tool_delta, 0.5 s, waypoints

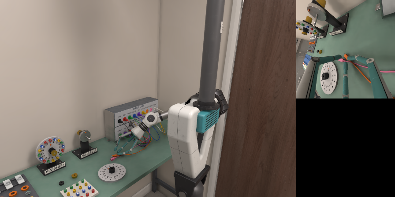R -172 680 1068, -70 67 -25, 63 74 23, 20, tips 0 -23 199, 11 7 200, -12 7 200. Base. Camera 716, 1 29 96, 100 -2 0

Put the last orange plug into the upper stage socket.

R501499527501499499501t500500501i500500500m500500500 B500500500
